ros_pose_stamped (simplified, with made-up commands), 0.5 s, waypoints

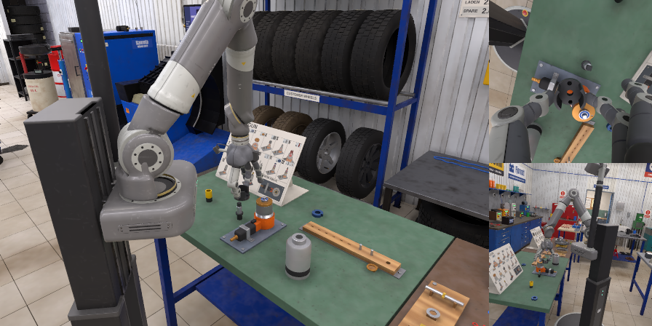R 308 315 167, 1 2 -100, 51 86 2, 50, tips 0 -38 176, 30 95 176, 0 35 178, -30 95 176. Base. Camera 229 -784 752, 8 91 -40, 100 -9 -2
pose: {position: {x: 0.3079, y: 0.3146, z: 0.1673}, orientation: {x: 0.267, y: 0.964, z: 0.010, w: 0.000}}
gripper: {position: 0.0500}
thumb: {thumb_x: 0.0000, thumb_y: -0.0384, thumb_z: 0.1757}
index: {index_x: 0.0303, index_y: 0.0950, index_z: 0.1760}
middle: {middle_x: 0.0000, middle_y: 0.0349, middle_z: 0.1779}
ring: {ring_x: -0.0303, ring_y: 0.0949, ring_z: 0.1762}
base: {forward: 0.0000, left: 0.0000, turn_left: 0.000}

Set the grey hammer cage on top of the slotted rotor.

pose: {position: {x: 0.3864, y: 0.3115, z: 0.1745}, orientation: {x: 0.464, y: 0.886, z: 0.009, w: 0.004}}
gripper: {position: 0.0355}
thumb: {thumb_x: 0.0000, thumb_y: -0.0257, thumb_z: 0.1728}
index: {index_x: 0.0303, index_y: 0.0951, index_z: 0.1759}
middle: {middle_x: 0.0000, middle_y: 0.0160, middle_z: 0.1729}
ring: {ring_x: -0.0303, ring_y: 0.0946, ring_z: 0.1763}
base: {forward: 0.0003, left: 0.0000, turn_left: 0.000}
